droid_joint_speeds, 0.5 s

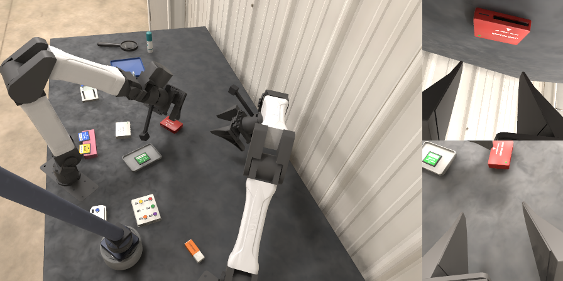R joints 22 56 49 72 40 93, 464 37 101, -26 73 -64, 94 35 2, 75. L joints 20 -6 132 8 106 15, 419 206 75, 75 2 -67, -3 100 -1, 75. Camera -168 -325 800, 58 35 -73, 58 -81 8

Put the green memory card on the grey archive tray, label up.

[0.00, 0.00, -0.01, 0.00, 0.00, 0.00, 0.00, 0.02, -0.12, 0.04, 0.07, 0.05, 0.00, 0.00]
